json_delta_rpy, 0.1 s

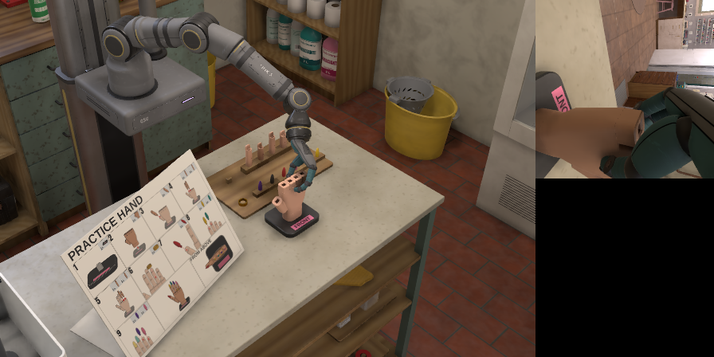R 662 84 117, -1 -62 -78, 100 0 -1, 22, tips 13 22 104, 18 56 105, 4 56 105. Base. Camera 1618 -879 1251, -57 52 -63, 67 74 0

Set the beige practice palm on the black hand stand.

{"arm": {"grip": 0.29, "thumb": {"thumb_x": 0.0, "thumb_y": -5.3, "thumb_z": 1.0}, "index": {"index_x": 0.2, "index_y": 4.2, "index_z": 1.0}, "middle": {"middle_x": 0.0, "middle_y": 2.1, "middle_z": 1.1}}}
